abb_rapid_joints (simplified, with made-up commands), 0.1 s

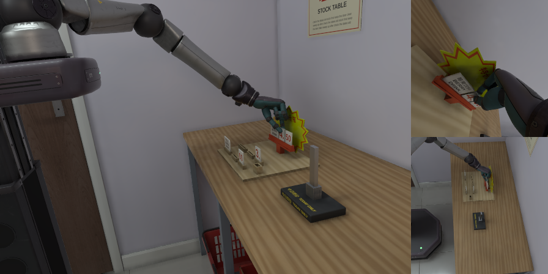R joints -45 91 -38 57 -43 26 83, 713 166 863, 16 -50 -85, 98 -4 21, 0, tips 14 37 125, 17 51 125, 6 45 62, -10 43 56, -22 42 51. Torso joints 852. Camera 277 -696 1141, 17 94 -29, 97 -21 -10
MoveAbsJ [-45.4,91.2,-37.6,56.6,-42.8,26.4,83.4], v10, fine, tool0;
g_MoveTo 0.0;
Set_thumb [14.4,37.3,124.7];
Set_index [16.9,51.0,125.4];
Set_middle [6.1,45.3,62.5];
Set_ring [-10.0,43.1,55.6];
Set_little [-21.8,41.5,51.0];
Set_torso [852.2];

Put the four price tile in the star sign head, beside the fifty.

MoveAbsJ [-45.4,91.5,-37.7,56.4,-42.8,26.4,83.7], v20, fine, tool0;
Set_thumb [17.6,50.2,120.8];
Set_index [17.7,45.4,122.8];
Set_middle [6.1,45.3,62.4];
Set_ring [-10.4,42.5,55.6];
Set_little [-21.3,41.2,51.3];
